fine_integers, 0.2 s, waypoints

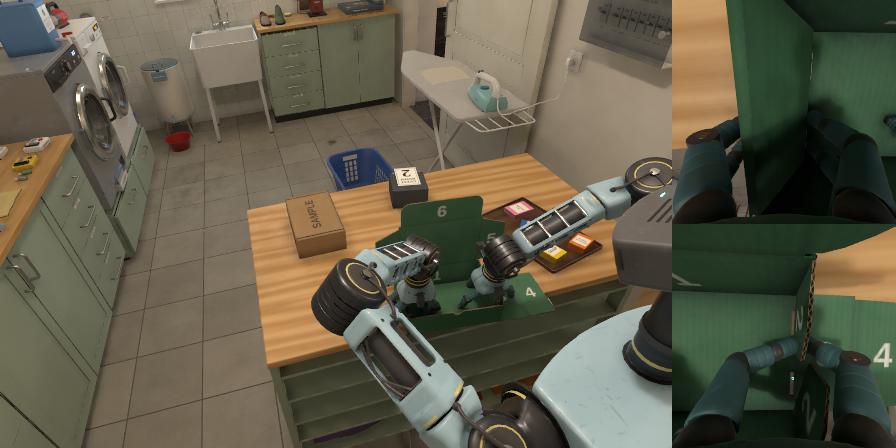R 463 -110 916, 32 -14 -94, -26 -96 6, 0, tips 19 8 121, 19 21 130, -19 71 129, -19 -62 132. L 491 80 917, 10 -2 -99, -29 -96 -1, 48, tips 19 31 131, 19 -33 131, -19 -47 131, -19 33 131. Base. Camera -93 470 1756, 74 -27 -62, -40 -91 -8
46316,-11010,91602,29743,-3745,5153,0,1866,773,12098,1857,2069,13006,-1857,7091,12902,-1857,-6193,13154,49084,7985,91719,30960,-4512,1569,4801,1853,3079,13127,1857,-3342,13138,-1857,-4667,13124,-1857,3330,13122,0,0,0

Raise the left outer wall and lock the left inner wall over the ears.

46134,-11100,90781,29423,-3462,4992,0,1865,1913,11197,1857,-202,12195,-1857,7082,12910,-1857,-5127,13468,49227,8215,91469,30952,-4509,1564,4767,1855,3010,13127,1857,-3327,13168,-1857,-4166,13124,-1857,3304,13076,1,5,-2
